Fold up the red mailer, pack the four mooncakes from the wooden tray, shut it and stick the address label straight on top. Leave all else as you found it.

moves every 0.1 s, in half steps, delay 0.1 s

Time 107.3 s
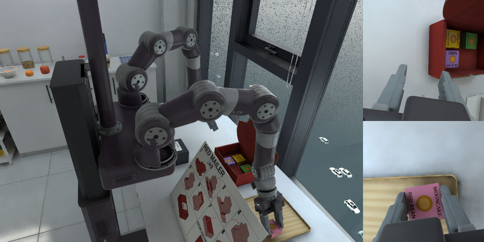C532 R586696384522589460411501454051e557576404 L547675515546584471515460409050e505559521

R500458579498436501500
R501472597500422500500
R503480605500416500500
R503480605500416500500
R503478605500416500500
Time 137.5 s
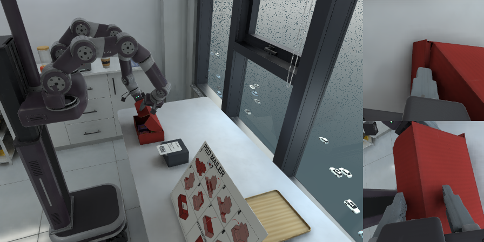C532 R451664544452576544588538530057e443563501 L449688578545586476517465408000e410570587

L497514499
hold
R498500501501500502500
hold
hold
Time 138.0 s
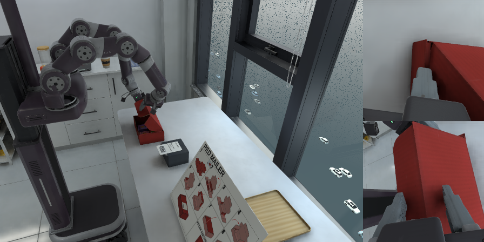C532 R451664544452576544588538530057e444563501 L449689578546585475516464408000e410571588

R486512496503500489511 L497514499
R475524494507500477500
R472530491509502472500
R472532491510502469500 L497512499
R480534493509500464500
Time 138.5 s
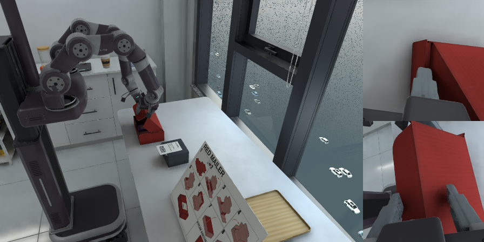C532 R447669543465579550593522531069e441561501 L449689578546585475516464408000e410571588

R488534495509500460500
R494534497511500456500 L497510499
R498532497512500458493
R498532497511500463500
R492530495506500471490 L497512499
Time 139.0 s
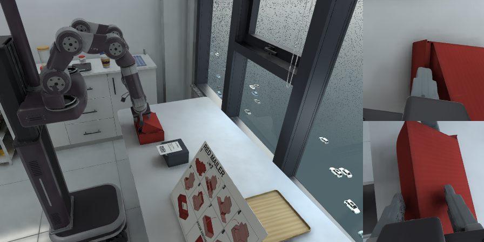C532 R445678542494580560594484531062e432563499 L449689578546585475517464408000e410571588

R482528492502500483490e467530491
R468528489
R462528487
R466528490499500503514
R477538493 L497510499
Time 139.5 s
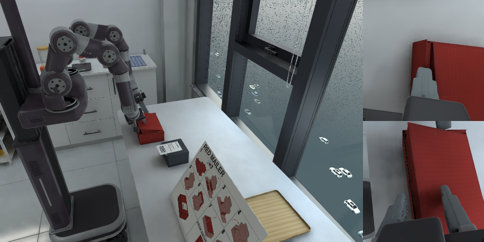C532 R439685540503579561591473530065e425570497 L449689578546585475517464408000e409571588

R489540497
R495528499 L497512499
hold
hold
hold
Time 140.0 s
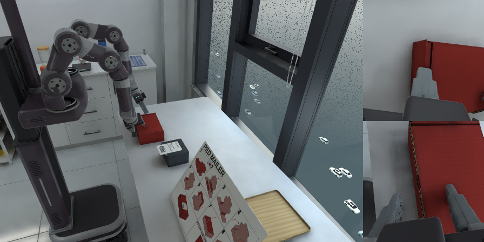C532 R438691539503579562591473530067e426577497 L449689578546585475517464408000e409571588

R499470491 L498484497
R504440479500500500500 L506454490
R518426452501502490500 L527426468499502494500
R526436422501504478500 L539422444496506489500
R538458399503506466500e489470425 L535442449497506490500
